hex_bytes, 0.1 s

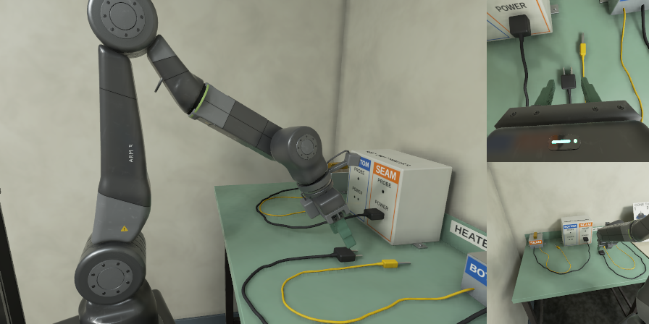R 213 296 561, 49 87 7, 13 0 -99, 52. Camera 355, 0 24 97, 100 0 0

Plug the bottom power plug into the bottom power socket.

7CC8078818008008008C4
